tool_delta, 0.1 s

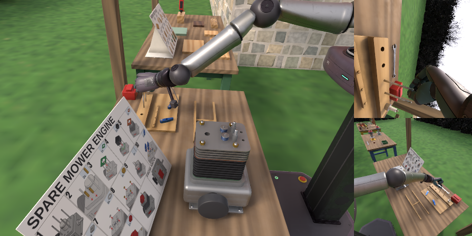R -136 501 895, -24 57 79, -96 0 -29, 0, tips 15 37 124, 16 56 125, 6 43 73, -10 40 65, -21 39 59. Base. Camera 628, 1 59 81, 100 -3 0

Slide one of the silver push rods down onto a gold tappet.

R500500500t500504499i500498499m500500497r500500497l500500498 B500500500
